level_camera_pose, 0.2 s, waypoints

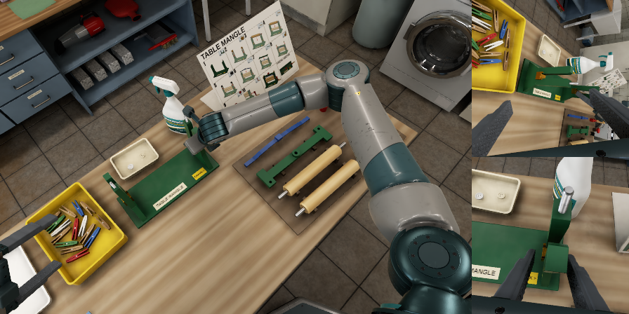R -159 864 535, -31 88 36, 76 0 65, 51. L -456 695 166, 25 62 74, 20 -79 58, 128. Base. Camera 994, -3 87 49, 100 4 0
R460716384469588536576500565051 L386674292525562574520421558128 B500500500

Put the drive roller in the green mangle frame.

R465704379469588536575500566051 L386674291525562574520422559128 B500501500
